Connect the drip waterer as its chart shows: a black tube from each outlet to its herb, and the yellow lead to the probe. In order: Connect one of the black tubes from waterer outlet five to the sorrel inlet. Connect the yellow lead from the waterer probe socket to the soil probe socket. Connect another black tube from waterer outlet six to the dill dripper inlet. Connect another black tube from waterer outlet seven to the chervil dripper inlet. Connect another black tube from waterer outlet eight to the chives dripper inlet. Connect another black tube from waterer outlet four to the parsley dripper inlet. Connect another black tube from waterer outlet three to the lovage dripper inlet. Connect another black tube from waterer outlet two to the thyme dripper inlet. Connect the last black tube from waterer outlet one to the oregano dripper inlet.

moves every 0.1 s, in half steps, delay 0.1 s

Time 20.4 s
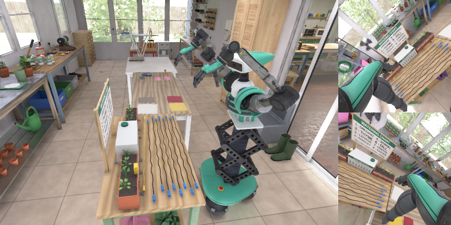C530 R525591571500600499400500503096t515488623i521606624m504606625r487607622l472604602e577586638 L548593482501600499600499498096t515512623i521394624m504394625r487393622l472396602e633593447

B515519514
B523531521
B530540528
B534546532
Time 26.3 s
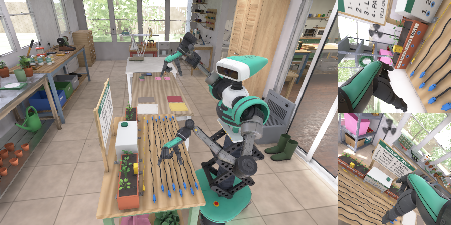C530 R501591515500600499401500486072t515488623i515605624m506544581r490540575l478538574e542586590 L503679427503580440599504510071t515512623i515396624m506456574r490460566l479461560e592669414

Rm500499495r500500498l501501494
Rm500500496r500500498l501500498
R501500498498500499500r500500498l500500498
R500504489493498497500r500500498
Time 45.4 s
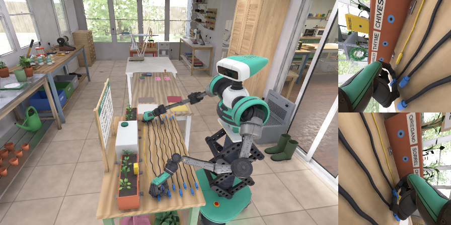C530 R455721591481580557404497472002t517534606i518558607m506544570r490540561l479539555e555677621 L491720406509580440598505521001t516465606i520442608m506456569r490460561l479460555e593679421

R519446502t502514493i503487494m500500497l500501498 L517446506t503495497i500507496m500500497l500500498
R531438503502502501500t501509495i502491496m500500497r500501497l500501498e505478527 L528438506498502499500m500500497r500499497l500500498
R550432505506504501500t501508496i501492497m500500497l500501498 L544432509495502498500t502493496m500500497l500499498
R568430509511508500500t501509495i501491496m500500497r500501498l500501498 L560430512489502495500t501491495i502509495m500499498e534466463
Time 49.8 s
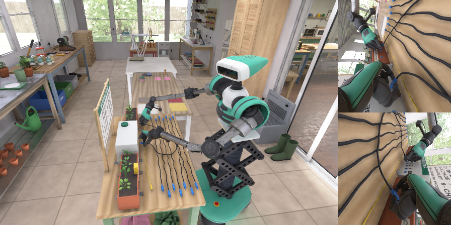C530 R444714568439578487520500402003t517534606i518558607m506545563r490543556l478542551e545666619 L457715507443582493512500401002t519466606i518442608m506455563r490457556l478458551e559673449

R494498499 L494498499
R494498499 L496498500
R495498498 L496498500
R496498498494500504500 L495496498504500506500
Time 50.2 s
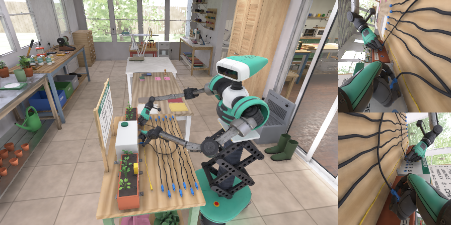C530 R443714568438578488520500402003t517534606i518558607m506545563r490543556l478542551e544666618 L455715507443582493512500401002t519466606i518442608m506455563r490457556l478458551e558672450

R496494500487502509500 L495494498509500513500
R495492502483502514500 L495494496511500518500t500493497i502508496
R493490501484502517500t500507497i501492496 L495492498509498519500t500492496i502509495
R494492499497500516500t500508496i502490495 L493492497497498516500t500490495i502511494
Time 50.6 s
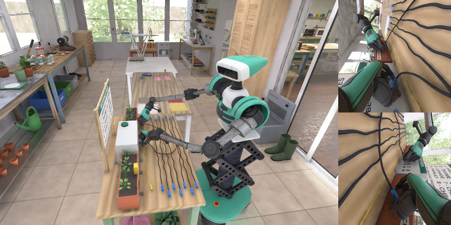C530 R442713567433572481520493402003t518534606i518558608m506545563r490543556l478542551e547669619 L455714507435576498512507401002t519466606i519442608m506455563r490457556l478458551e561676448

R494494499513500515500t500510495i502489494 L493492497484498510500t500488494i502512493
R494496499515500511500t500512494i502487493 L492494499484500506500t500487493i502514492
Rt500513493i503486492e498490505 L494496499t500486492i501515491e492488499
Rt501515492i503485491 L497498503498500499500t500485492
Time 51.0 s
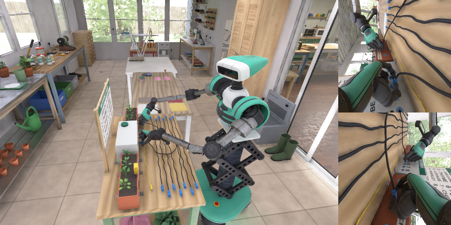C530 R441712567427567485520500402003t518534606i520558608m506545563r490543556l478542551e548668620 L454713506431572492512500401002t519466606i522443608m506455563r490457556l478458551e561675447

Rt500515492
hold
hold
R494498499t501518490i504483489 L494494499t501483490i502517488
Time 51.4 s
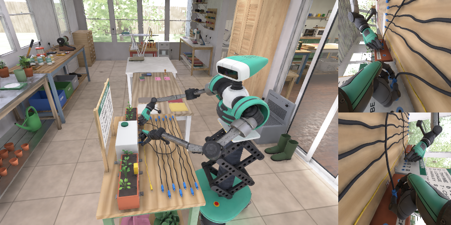C530 R441712567427567485520500402003t518533607i518558608m506545563r490543556l478542551e548668621 L454713507431572491512500401002t519466606i520443608m506455563r490457556l478458551e561674447

R491498500t502522486i505479485 L491494500t502478486i503521484
R489498500t502523485i505479484 L489494500
R487498500t502524485i505478484 L486494496t502477486i504522484
R484498501 L485496493
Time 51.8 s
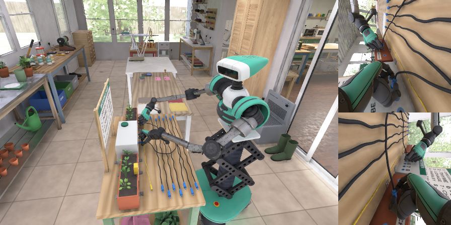C530 R441712567427567485520500402003t519534607i519558608m506545563r490543556l478542551e547668620 L453713507431572492512500401002t519466606i519443608m506455563r490457556l478458551e560674448

R484498501 L484496493t501477485
R482498501500502500500
R482498501 L484498493
R482498501 L482498492
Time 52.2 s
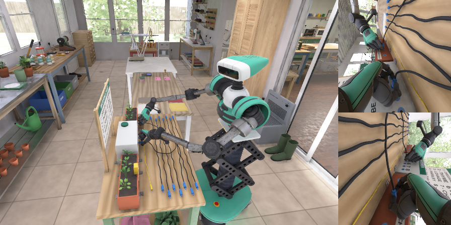C530 R440712567427567485520500402003t519534607i519558608m506545563r490543556l478542551e546668619 L453712507431572492512500401002t521466606i519443608m506455563r490457556l478458551e560674449

R479498502 L482496492
L482496492
R479500502t501524484 L482498492
R482500501
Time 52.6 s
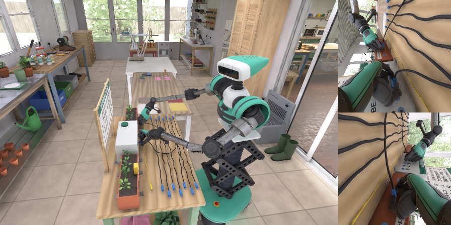C530 R440712567427567485520500402003t520534607i519558608m506545563r490543556l478542551e546668618 L452712507431572492511500401001t522465606i519442608m506455563r490457556l478458551e559673449

L480498491
hold
hold
hold
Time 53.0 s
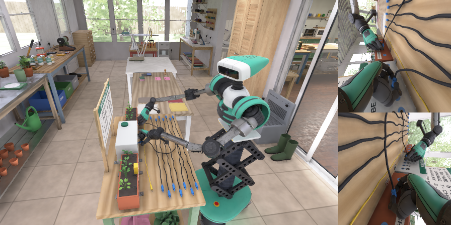C530 R439712567427567485520500402003t520534607i519558608m506545563r490543556l478542551e546668618 L452713507431572492511500401001t522465605i519442608m506455563r490457556l478458551e559673449

hold
L488496492
L493494490502498501500
L492496490516500503500
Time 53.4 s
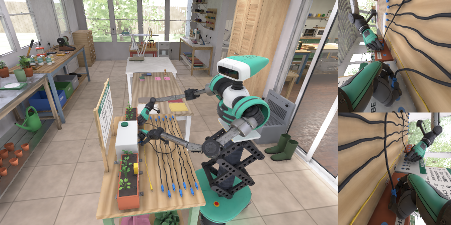C530 R439712567427566485521500402003t520534607i519558608m506545563r490543556l478542551e546668618 L452713507431572492511500401001t522465605i519442608m506455563r490457556l478458551e560674449

R484500501 L490496489527500503500
L488496488523498504500
L487494490505498502500
L485494493473498497500
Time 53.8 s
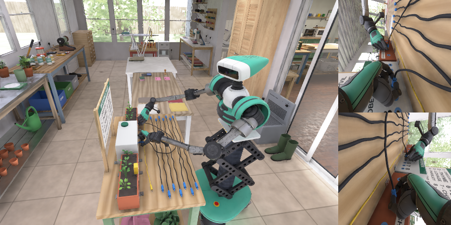C530 R439712567427566485521500402003t520534607i519558608m506545563r490543556l478542551e546668618 L452713507430571501511513401001t522464605i519442609m506455563r490457556l478458551e562676448

L485494495446498493500
L485494493454498495500
L485494489486498498500
L486496487527498503500
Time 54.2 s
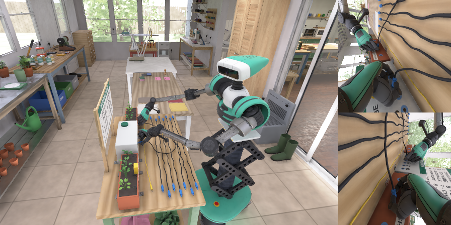C530 R439712567427566484521500402003t520534607i519558608m506545563r490543556l478542551e546668618 L452712507432572483510487401001t522464605i519442608m506455563r490457556l478458551e557671450

L485496484553498509500
L485496484544498509500
L483496488514496504500
L483496494473498497500
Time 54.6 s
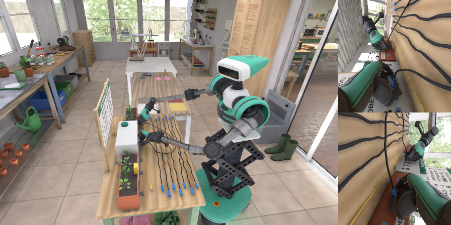C530 R439712567427566485521500402003t520534607i519558608m506545563r490543556l478542551e546668618 L452713507430571501511512401001t522464605i519442608m506455563r490457556l478458551e562676448

L482496496446498493500
L483496494457496494500
L484496493484496497500
L485496489512498503500
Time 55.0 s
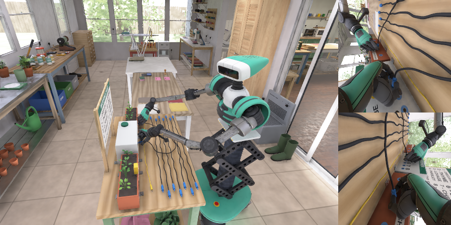C530 R439712567427566485521500402003t520534607i519558608m506545563r490543556l478542551e546668618 L452713507433572483511487402001t523464605i519442608m506455563r490457556l478458551e557670450

L484494486526498505500
L483494488523498504500
hold
hold
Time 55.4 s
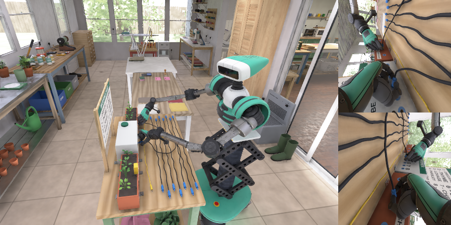C530 R439712567427566485521500402003t520534607i519558608m506545563r490543556l478542551e546668618 L452713507431572492511500401001t522464605i519442608m506455563r490457556l478458551e559673449

hold
L494498495t499489494i502513493
L500500500t500501500i500501500
L500500500i500499500
Lt500501500i500498500
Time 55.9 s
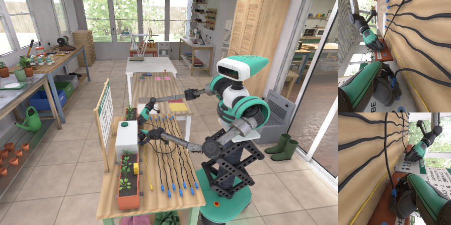C530 R439712567427566485521500402003t520534607i519558608m506545563r490543556l478542551e546668618 L452712507431572492511500401002t522466606i519442609m506455563r490457556l478458551e560673448

L497502501t500502500i500498499
L500502500500498500500t500503501i500498499
L503504499499496502500t498506500i499494499m500501504r500501504l500501503
L505504498499496502500t496506500i499495500m500502507
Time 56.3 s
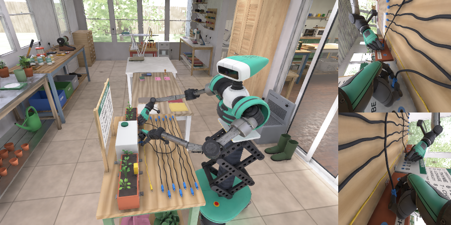C530 R439712567427566485521500402003t520534607i519558608m506545563r490543556l478542551e546668618 L453712507431571491513500401007t522469606i519439608m506455563r490457556l478458551e560674447

L504506500t496502500i499497500m500502507r501503504l501502506
L504504500500498500500m500500506r500501505l500501503
Lm500499504r500501505l500500503
L498502499500498500500t499499500m500499503r500500504l500500502
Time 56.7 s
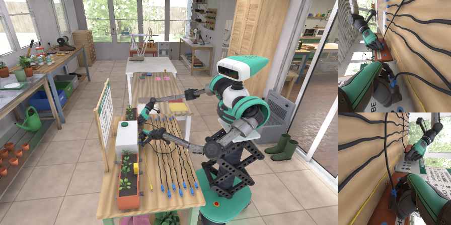C530 R439712567427566485521500402003t520534607i519558608m506545563r490543556l478542551e546668618 L455713507430571490514500401011t518472606i517434608m506457572r490460562l478460556e562675446

hold
Lr500500501l501500501
Lr500500501l501500501
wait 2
Ll500501501
L494504499
hold
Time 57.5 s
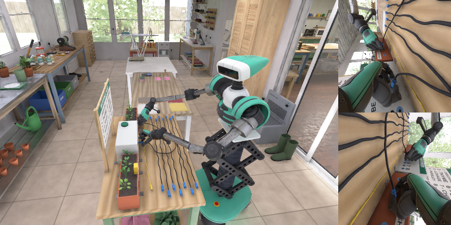C530 R439712567427566485521500402003t520534607i519558608m506545563r490543556l478542551e546668618 L455713507430571489515500401011t517471606i517434608m506456574r490460566l479461559e562675447

L494504499
hold
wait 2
L494502499t500495500i501505500
L490502498
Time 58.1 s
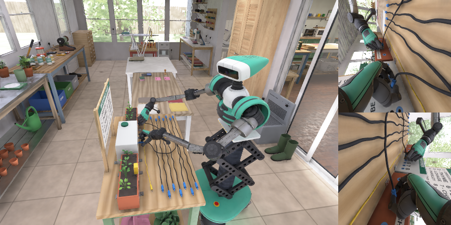C530 R439712567427566485521500402003t520534607i519558608m506545563r490543556l478542551e546668618 L454713506430571489515500401010t517471606i518434608m506456574r490460566l479461560e561675447

Li500505500
Li500505500
Li500505500
L496502500t501499498i501504497
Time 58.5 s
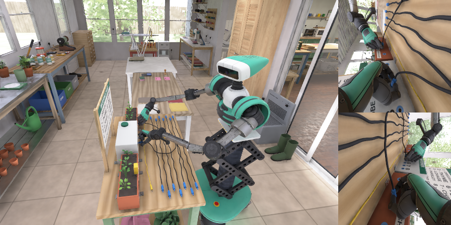C530 R439712567427566485521500402003t520534607i519558608m506545563r490543556l478542551e546668618 L453713506430571489515500401003t517467607i518440609m506456574r490460566l479461560e561674447

Lt502489493i503512492m500500498r500500497l500499498
Lt502480487i504518486m500500497l501500497
Lt502479487i503520486m500500497r500500497l501499497
Lt503478487i503522485m500500497r500500497l501499497
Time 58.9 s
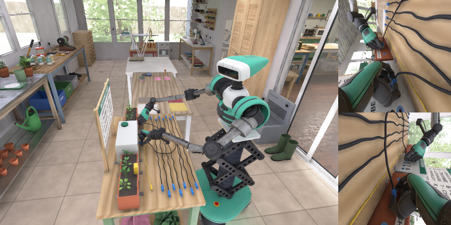C530 R439712567427566485521500402003t520534607i519558608m506545563r490543556l478542551e546668618 L453713506430571489515500401002t518466605i520442608m507456571r490460564l479461557e561674447

L496502498t503478487m500500497r500500497
L493502497m500500497r500500497l500500498
L489502495i505522483m500500497r500500497l500500498
L487500494
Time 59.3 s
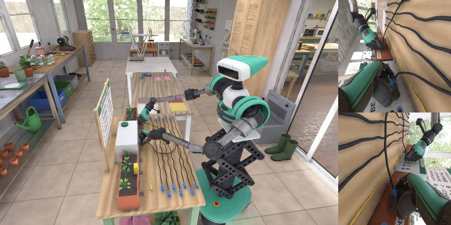C530 R439712567427566485521500402003t520534607i519558608m506545563r490543556l478542551e546668618 L453713506430571489515500401002t517466606i519442608m507456568r490460560l479460554e561674448

L485500493m500500497r500499498l500499498
L484502491
L483502490
L483502490i505522485m500499498r499499498l500499499
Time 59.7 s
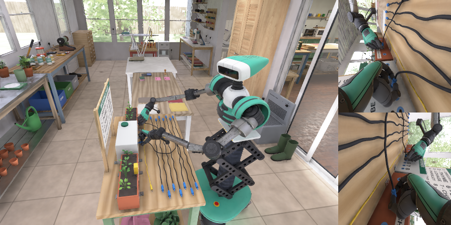C530 R439712567427566485521500402003t520534607i519558608m506545563r490543556l478542551e546668618 L453713507430571490514500401002t519466606i518442608m507456565r490459558l479459552e560674448

L483500490
L483500488
L482502487r500498499
hold
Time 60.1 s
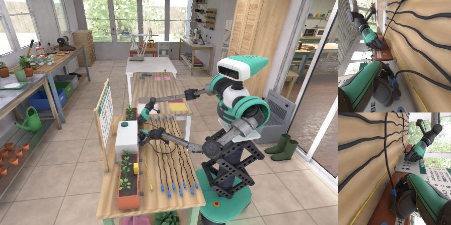C530 R439712567427566485521500402003t520534607i519558608m506545563r490543556l478542551e546668618 L452713507430571490514500401002t520466606i519442607m507455563r490458556l478458551e560674448

hold
L485502489
hold
hold
hold
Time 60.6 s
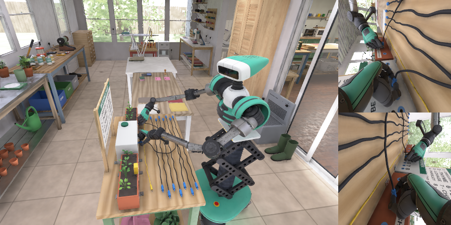C530 R439712567427566485521500402003t520534607i519558608m506545563r490543556l478542551e546668618 L452713507430570490514500401002t520466606i519442608m507455563r490457556l478458551e560674449

R491500500t500513493i502487493 L492502494t499488493i502512493
R498498499t500501500i500499500 L496502498t500500499i500501500
R500498500t500499500i500501500 L498502499t500501500i500499500
Rt500498500i500502500 Lt500502500i500498500
R502496501t500497500i500503500 L501498498t500503501i500498500
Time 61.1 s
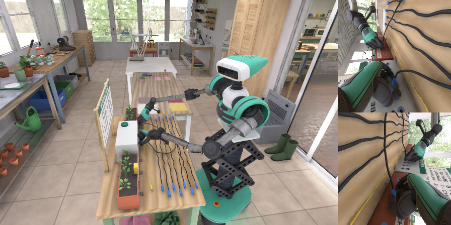C530 R439712567427566485520500402004t520533607i518559608m506545563r490543556l478542551e546668619 L452713507430570489515500401004t520467606i518441608m507455563r490457556l478458551e560674448

R506492501t500497501i500503500 L504492500t500503500i500497500
R520482505t499496500i499505500m500499504r500498503l500499503 L517480501t499505500i500495500m500501504r500502504l501502502
R535472509501502498500t498498499m500499506r500499503 L533470500500498500500t498502500i499496500m500502507r500501504l500501503
R548466520499512497500m500500506r500498506l501498506 L550462481503486499500m500502507r500502507l500502506
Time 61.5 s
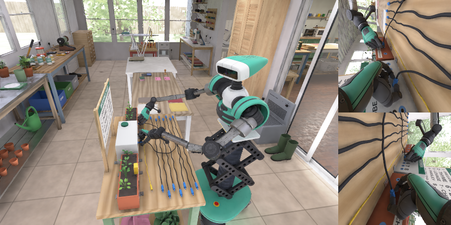C530 R442709568427567486520500402010t520529607i518564608m506544565r490542557l478541552e549667624 L454710507430571489515500401010t520471606i518436608m507456565r490458558l479459552e562674445

R555468529496526494500m500500506r500499504 L561460457503472497500m500500506l500501504
R551480537493542490500t499500500m500500505l500500503 L561474429506456496500t499500500m500499504r500500503
R542492539492554490500m500500504r500500502l500500502 L554490406509444495500m500499503r500500502l500500502
R534500537492560490500r500500502e544488538 L546500394509438495500r500500502
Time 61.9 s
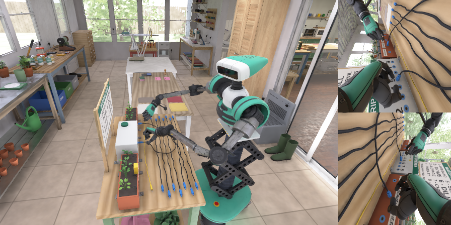C530 R452704575428570500497497400011t518529606i517565608m506544572r490541562l478540557e560660637 L466704496435572476537503407010t518471606i517435608m507457573r490459563l478460557e573679435

R526500538492560490500r500500502e542514519 L543500392509438495500
R519502541490562489500m500500501r500500502l501500501e533530504 L537502389509436495500r500500502l501500501
R509502544492564490500 L531504384509434495500
R498506543492566490500 L523508381509434495500
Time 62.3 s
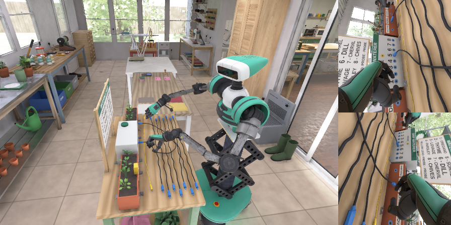C530 R458704584438575524456492411011t518529606i517565608m506544574r490541565l479539559e567664639 L475704473453577457573507432011t518471606i517435608m507456574r490459566l479461559e584683431

R485508542492566490500r500499501 L515510380510434493500
R475512541492566490500 L505514379510434493500
R467516540492566490500 L496518378510434493500
R464518536492564490500 L493520380509436495500
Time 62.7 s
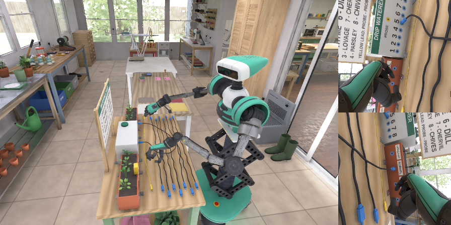C530 R455706593459581542421491440011t517529606i517565608m506544574r490540566l479539559e563673631 L478706448478582447596508473011t518471606i517435608m507456574r490459566l479461559e586685431

R462516535494560489500 L493518385509440495500
R470512528495548491500 L496514408506452496500
R483510519496534494500 L499510436503466497500
R492508512499520497500 L498506466501482498500
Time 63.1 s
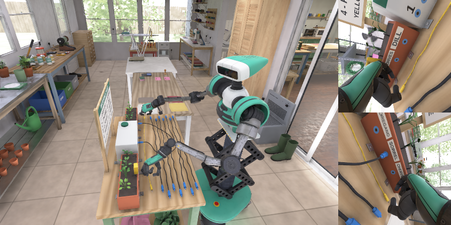C530 R450710600482585549404495474011t517529606i517565608m506544574r490540566l479539559e556677621 L478710426501585448599505511011t518471606i517435608m507456574r490459566l479461559e582684433

R496506505 L498504486501492498500
hold
hold
L499500502
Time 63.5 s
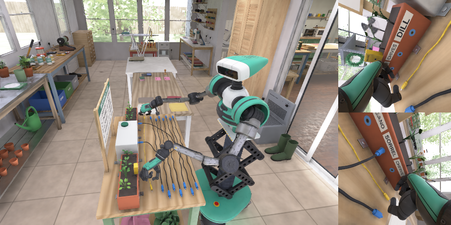C530 R449711601486585550402495480011t517529606i517565608m506544574r490540566l479539559e555677619 L477711423505586449598504517011t518471606i517435608m507456574r490459566l479461559e580684434

hold
R500500500
hold
hold
L504498500
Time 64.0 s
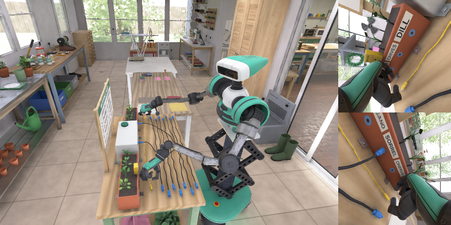C530 R449711601486585550402495480011t517529606i517565608m506544574r490540566l479539559e555677619 L477711424505586448599504517011t518471606i517435608m507456574r490459566l479461559e580684434

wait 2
L500498500
hold
R499502502499500497500 L501502498
R498510510501500494500 L503512493500498500500
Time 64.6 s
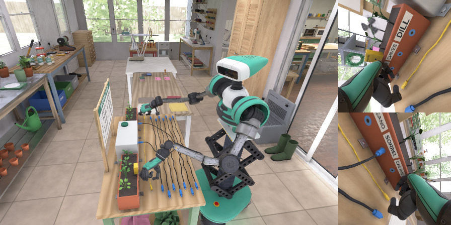C530 R449711601486585550402495480011t517529606i517565608m506544574r490540566l479539559e555677619 L478710424505586448599504517011t518471606i517435608m507456574r490459566l479461559e581684434

R496520518503498488500 L506524487500496500500e507500494
R497532521504498486500 L506534487500496500500
R495536520503498488500 L506540487500496500500
R499536513501500492500 L503538493
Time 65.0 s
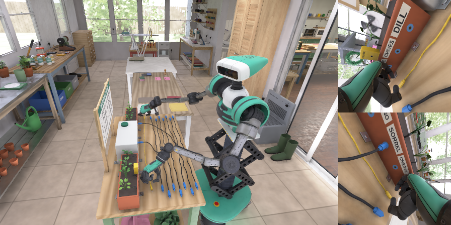C530 R449716604492586551402504479011t517529606i517565608m506544574r490540566l479539559e553677618 L479716421506586449598504519011t518471606i517435608m507456574r490459566l479461559e582684433

R499530506 L501530498
R502522501 L500520500
R500514500 L500512500
hold
